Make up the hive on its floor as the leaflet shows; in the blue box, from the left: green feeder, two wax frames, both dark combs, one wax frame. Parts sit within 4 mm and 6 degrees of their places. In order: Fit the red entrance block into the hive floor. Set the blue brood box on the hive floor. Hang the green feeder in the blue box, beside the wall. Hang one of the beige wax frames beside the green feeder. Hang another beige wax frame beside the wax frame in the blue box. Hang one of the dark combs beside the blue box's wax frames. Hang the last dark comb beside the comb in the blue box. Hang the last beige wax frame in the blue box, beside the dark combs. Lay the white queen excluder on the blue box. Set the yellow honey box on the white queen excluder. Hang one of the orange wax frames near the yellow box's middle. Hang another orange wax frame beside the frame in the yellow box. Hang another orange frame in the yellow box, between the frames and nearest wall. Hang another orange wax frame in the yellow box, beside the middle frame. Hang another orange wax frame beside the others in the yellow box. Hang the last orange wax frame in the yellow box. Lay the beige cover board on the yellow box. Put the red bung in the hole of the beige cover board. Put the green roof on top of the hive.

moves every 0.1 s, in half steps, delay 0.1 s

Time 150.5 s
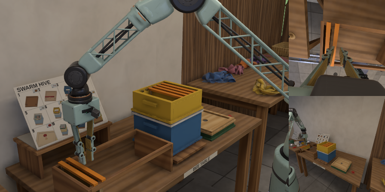C519 R440662546502600501567498574025e534508544

R496502498
hold
hold
R500512500
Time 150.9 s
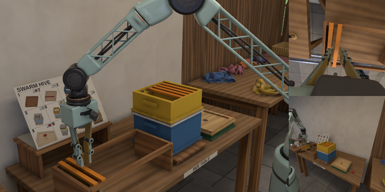C519 R438663544501600500567499574025e533509544

R500522500
R500532500
R500532500
R500526500
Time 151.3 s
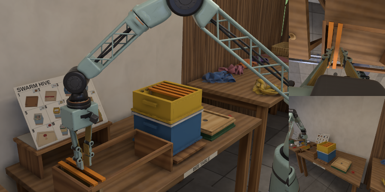C519 R438666544500600500567500574025e532510544

R500518500
hold
R500504500
hold
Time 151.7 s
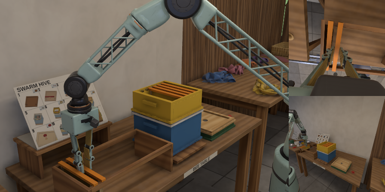C519 R438670544500600500568500574025e531512544

R500504500500500500475
hold
hold
hold
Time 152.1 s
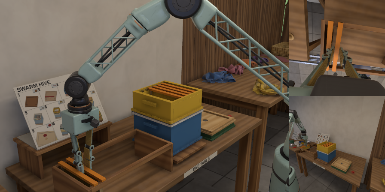C519 R438670544500600500568500574022e531512544

hold
hold
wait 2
R500484500
R500462500
